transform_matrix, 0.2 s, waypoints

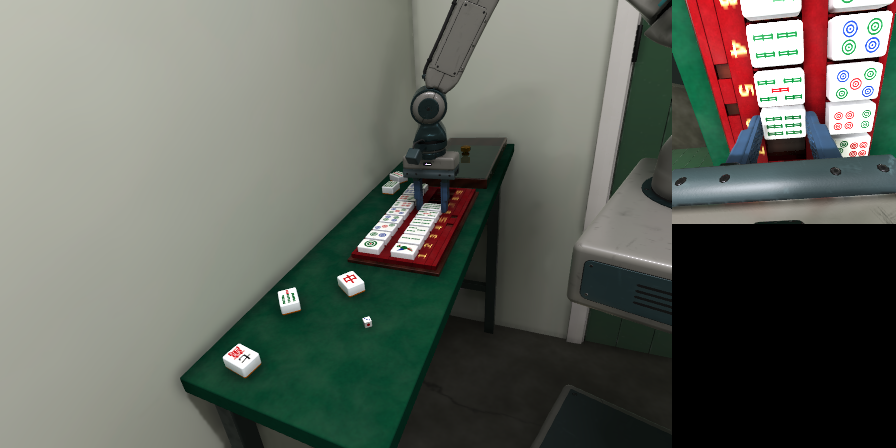R 514 -6 32, 0 0 -100, 96 29 0, 45. Camera 52 693 421, 68 -59 -44, -70 -70 -14
matrix: -0.288 0.958 0.003 0.514 0.958 0.288 0.005 -0.006 0.004 0.004 -1.000 0.032; gripper: 0.045

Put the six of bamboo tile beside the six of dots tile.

matrix: -0.288 0.958 0.003 0.515 0.958 0.288 0.005 -0.006 0.004 0.005 -1.000 0.032; gripper: 0.059
